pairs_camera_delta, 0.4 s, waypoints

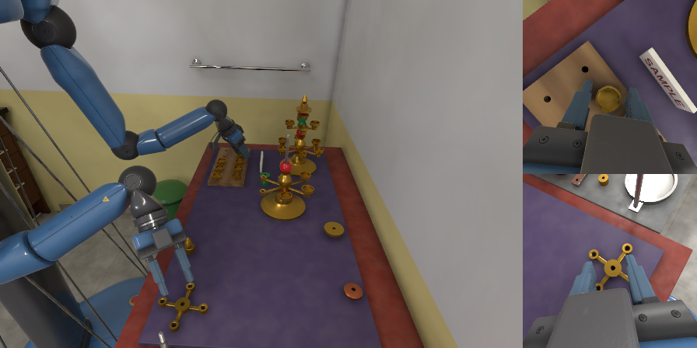R -177 225 594, 38 92 -5, -81 30 -51, 44. L -79 -90 1159, 35 59 73, 63 43 -65, 49. Base. Camera 596, 2 -84 -54

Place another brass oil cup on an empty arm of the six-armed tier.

R: position x=+0 y=+0 z=+0 | L: position x=+0 y=+4 z=+3 rotation rx=+0.0 ry=+0.1 rz=-0.1 grip=-38 | base forward=+0 left=+0 turn_left=+0.0
